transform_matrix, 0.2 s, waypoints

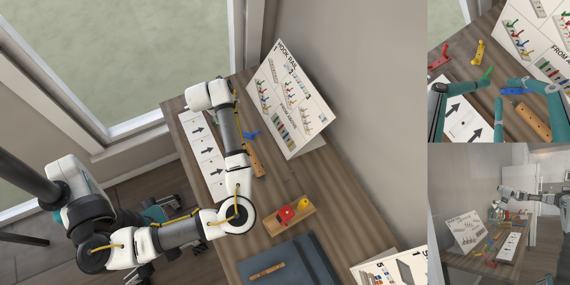R 634 84 204, 43 20 -88, 17 -97 -14, 33, tips 0 -23 200, 20 11 200, -20 11 200. Base. Camera 350 -448 1176, 15 40 -90, 85 -51 -9
matrix: 0.886 0.173 0.431 0.634 0.091 -0.975 0.205 0.084 0.456 -0.142 -0.879 0.204; gripper: 0.033; thumb: 0.000 -0.023 0.200; index: 0.020 0.011 0.200; middle: -0.020 0.011 0.200
base: 0.000 0.000 0.000

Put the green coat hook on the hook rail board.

matrix: 0.773 0.498 0.394 0.644 0.456 -0.867 0.201 0.102 0.441 0.024 -0.897 0.179; gripper: 0.034; thumb: 0.000 -0.024 0.200
